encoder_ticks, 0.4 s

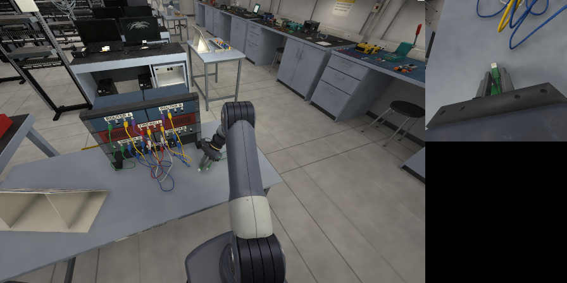R joints 16 67 67 34 73 -141, 546 -11 21, -18 61 -77, 95 30 1, 22. Torso joints 525. Base. Head -20 45. Camera 18 125 753, 66 -24 -71, -34 -94 0
2225,2812,2806,2434,2879,440,22,525,0,0,2048,1819,2560

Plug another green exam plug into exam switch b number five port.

2227,2814,2804,2433,2881,440,0,525,0,0,2048,1820,2560
